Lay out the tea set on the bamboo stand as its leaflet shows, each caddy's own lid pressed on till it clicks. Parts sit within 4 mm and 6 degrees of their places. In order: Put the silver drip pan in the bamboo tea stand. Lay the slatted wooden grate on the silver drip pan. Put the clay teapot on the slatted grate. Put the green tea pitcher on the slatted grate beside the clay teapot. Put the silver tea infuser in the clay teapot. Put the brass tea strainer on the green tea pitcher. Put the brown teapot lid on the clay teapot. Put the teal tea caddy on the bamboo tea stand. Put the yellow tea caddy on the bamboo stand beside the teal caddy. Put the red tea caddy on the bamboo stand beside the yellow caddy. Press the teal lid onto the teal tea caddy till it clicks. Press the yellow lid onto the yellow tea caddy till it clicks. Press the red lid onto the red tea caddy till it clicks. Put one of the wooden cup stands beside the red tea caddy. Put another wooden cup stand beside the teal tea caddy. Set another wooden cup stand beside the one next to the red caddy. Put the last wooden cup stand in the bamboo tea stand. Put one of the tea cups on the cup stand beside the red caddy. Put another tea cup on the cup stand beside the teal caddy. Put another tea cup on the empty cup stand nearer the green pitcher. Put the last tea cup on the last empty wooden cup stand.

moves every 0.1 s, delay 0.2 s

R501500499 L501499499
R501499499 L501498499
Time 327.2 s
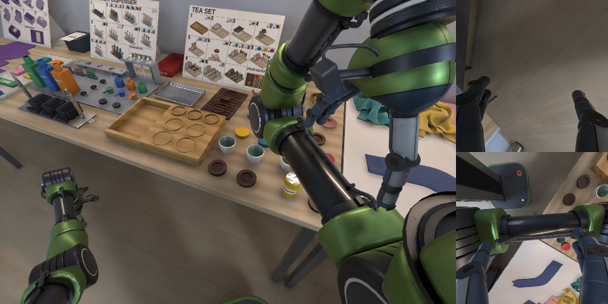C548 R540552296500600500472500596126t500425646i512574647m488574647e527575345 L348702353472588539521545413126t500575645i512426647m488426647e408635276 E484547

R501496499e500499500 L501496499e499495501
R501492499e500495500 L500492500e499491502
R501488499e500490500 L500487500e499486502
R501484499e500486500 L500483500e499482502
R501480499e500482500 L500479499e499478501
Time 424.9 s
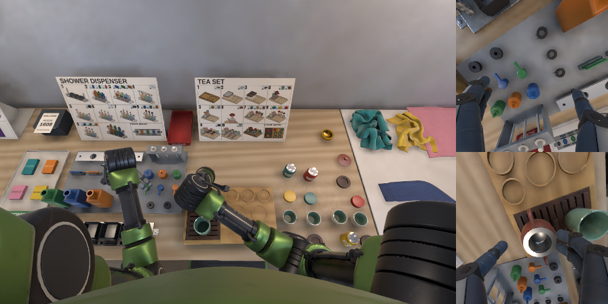C562 R482689307500600500476500403078t500451646i512547647m488546647e550654247 L407694324500600500418500557126t500575645i512426646m488426646e448654233 E500562

R565497536500506499500
R565498536500506499500
R565499536501506499500
R565500536501506499500
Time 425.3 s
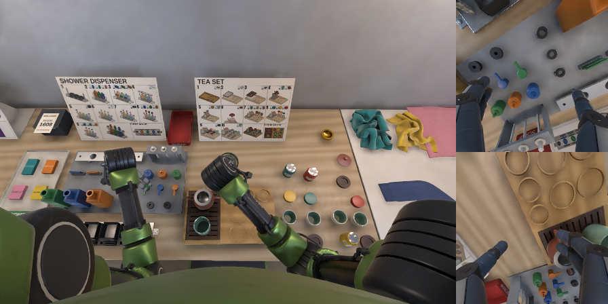C562 R501686319499600499469499405078t500451646i512547647m488546647e555655244 L407694324500600500418500557126t500575645i512426646m488426646e448654233 E500562

R564500536501505499500
R565500536501505499500
R565500536501506499500
R565500536501506500500
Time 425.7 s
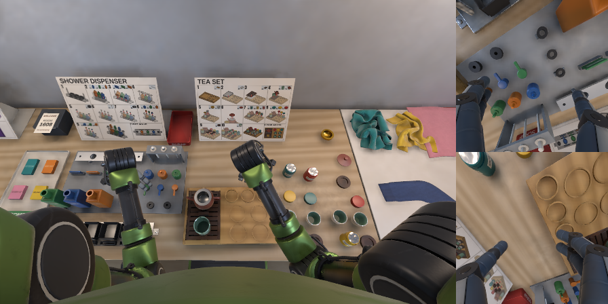C562 R522686330500600499463499407078t500451646i512547647m488546647e556655242 L407694324500600500418500557126t500575645i512426646m488426646e448654233 E500562

R564499536501506500500
R564499537501506499500
R565499537501506499500
R565500537500506499500
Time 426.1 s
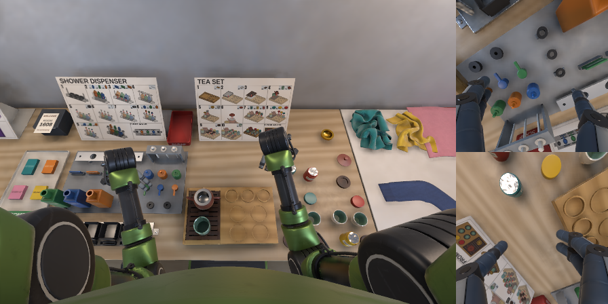C562 R542686342499600499457499410078t500451646i512547647m488546647e555655246 L407694323500600500418500557126t500575645i512426646m488426646e448654233 E500562

R565500537500506499500
R564499537500506499500
R565499536501506499500
R564499536501505500500
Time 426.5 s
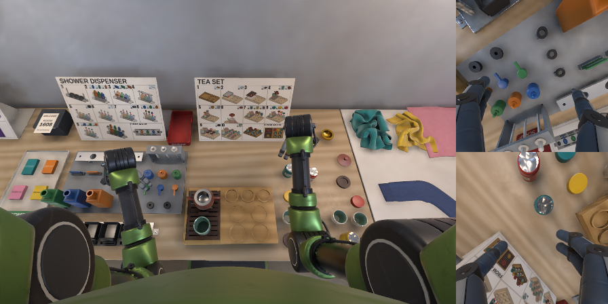C562 R563686354499600499452499413078t500451646i512547647m488546647e555654256 L407694323500600500418500557126t500575645i512426646m488426646e448654233 E500562

R565499536501505499500
R564499536501506499500
R564500536501506499500
R564503536501506500500
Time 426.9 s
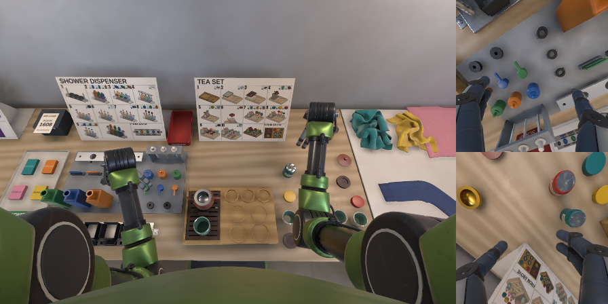C562 R583686366499600499446499416078t500451646i512547647m488546647e560651269 L407694323500600500418500557126t500575645i512426646m488426646e448654232 E500562

R563510535500506500500
R561517534501507499500
R553531530501507499500
R543541524501507499500
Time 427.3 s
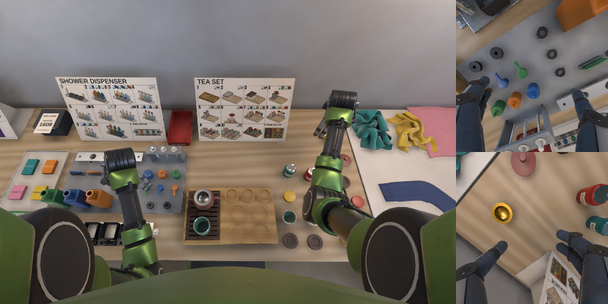C562 R604687378499600499441499419078t500451646i512547647m488546647e568645283 L407694323500600500418500557126t500575645i512426646m488426646e448654232 E500562

R528543516501506499500
R515536508501505499500
R505523503
R501512500
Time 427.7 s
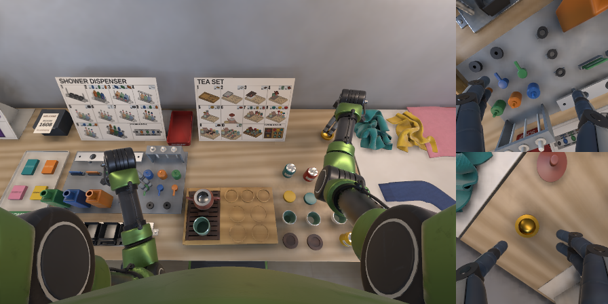C562 R619698387500600499435499424078t500451646i512547647m488547647e575637294 L407694323500600500418500557126t500575645i512426646m488426646e448654232 E500562

hold
hold
hold
hold
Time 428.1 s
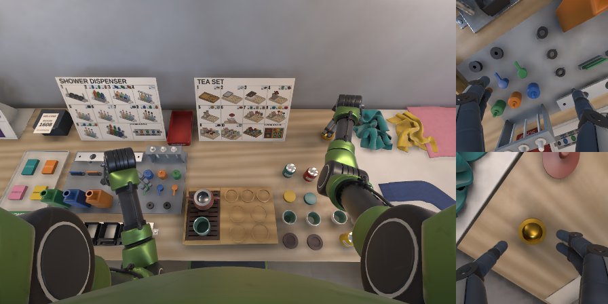C562 R621704388500600500433500426078t500451646i512547647m488547647e577636296 L407694323500600500418500557126t500575645i512426646m488426646e448654232 E500562

hold
hold
hold
R499498499
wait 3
R499502498
R499507498
R500515497
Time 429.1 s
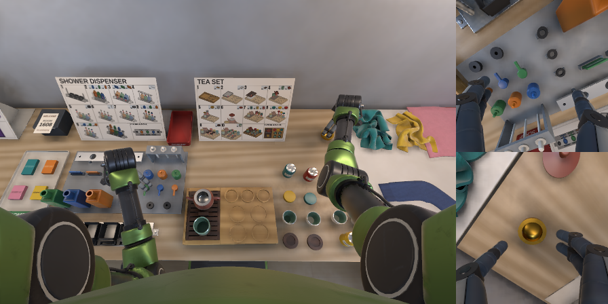C562 R621704388500600500433500426078t500451646i512547647m488547647e576636295 L407694323500600500418500557126t500575645i512426646m488426646e448654232 E500562

R500521497500500501500
R501523497
R500522498
R500517498
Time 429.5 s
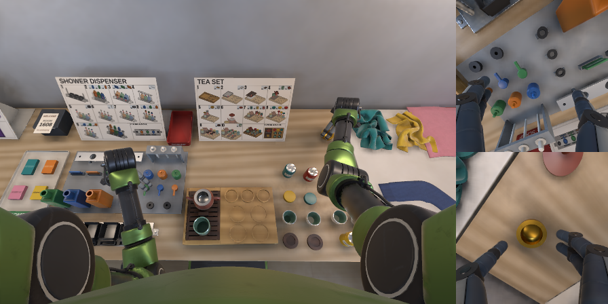C562 R621708388500600500433500426078t500451646i512547647m488547647e577635296 L407694323500600500418500557126t500575645i512426646m488426646e448654232 E500562

R500512499
R500506499
hold
hold
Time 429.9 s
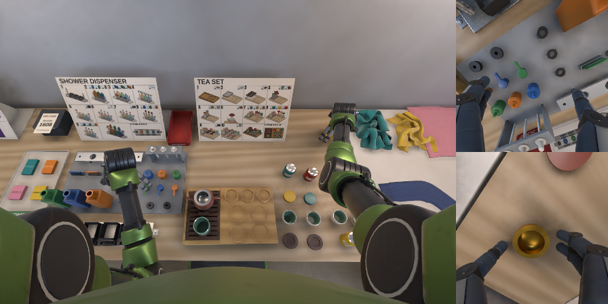C562 R621715387499600500433499426078t500451646i512547647m488547647e578634297 L407694323500600500418500557126t500575645i512426646m488426646e448654232 E500562

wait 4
Rt500504500i500495500m500495500
hold
Rt500504500i500495500m500495500
Rt500504500i500495500m500495500
Rt500504500i500495500m500495500
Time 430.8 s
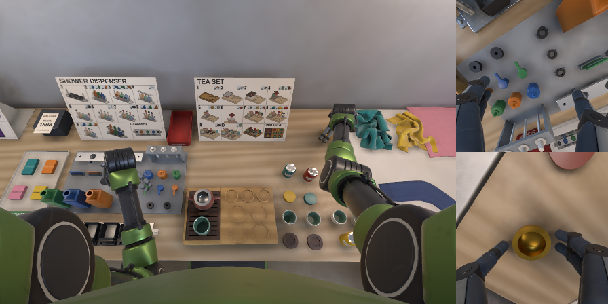C562 R621716387499600500433500426072t500454646i512544647m488543647e578633298 L407694323500600500418500557126t500575645i512426646m488426646e448654232 E500562

Rt500505500i500495500m500495500
Rt500505500i500495500m500495500
Rt500505500i500495500m500495500
Rt500505500i500495500m500495500
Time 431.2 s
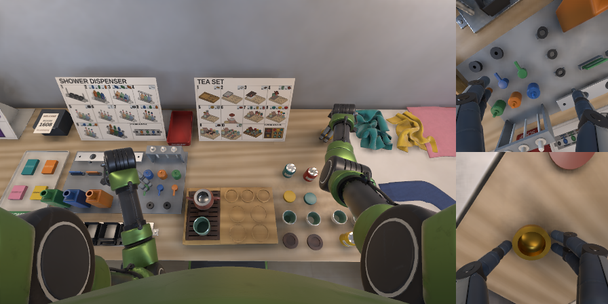C562 R621716387499600500433500426061t500459646i512538647m488537647e578633298 L407694323500600500418500557126t500575645i512426646m488426646e448654232 E500562

Rt500505500i500495500m500495500
Rt500500499i500500499m500495500
Rt500505499i500496500m500496500
Rt500515497i500489498m500490498
Rt500525494i500482497m500484496
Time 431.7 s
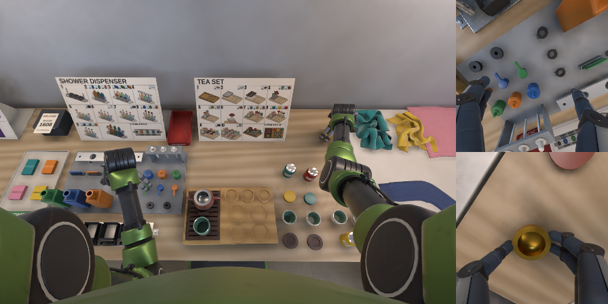C562 R621716387499600500433500426054t500462646i512534646m488533647e578633298 L407694323500600500418500557126t500575645i512426646m488426646e448654232 E500562

R499496499t500525493i500481495m500482495 L500500497500498500500
R499491499500500499500t500525493i500479495m500480495 L500500493500495500500
R497477498500498499500 L500499486500489499500
R494460495500496499500 L499499477500482499500
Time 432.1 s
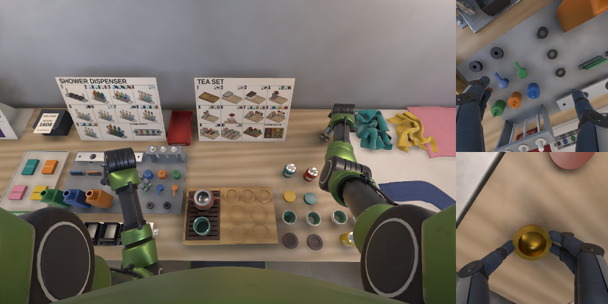C562 R621715387499600500433500426051t500466645i512534646m488532647e578633298 L407694323500600500417500556126t500575645i512426646m488426646e448654232 E500562

R486447489500493500500 L499499470500476500500
R475443480500490500500 L499500465499472500500
R463449470500488500500 L500500468499474500500
R453460463500488500500 L499500475499479500500
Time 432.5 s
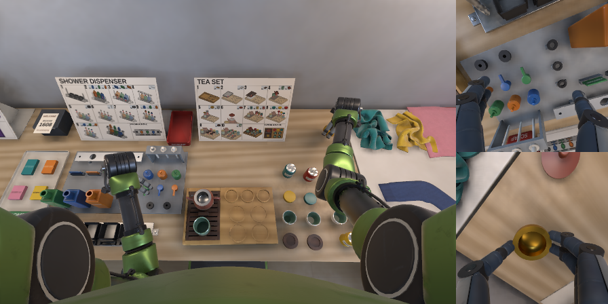C562 R619703386500600500436500423050t500466645i512534647m488532647e575637293 L407693316500600500408500539126t500575645i512426646m488426646e449654229 E500562

R446472458499489501500 L499500483500487500500
R442483456499489501500 L499500491500493500500
R440490455499490501500
R439495454499490500500
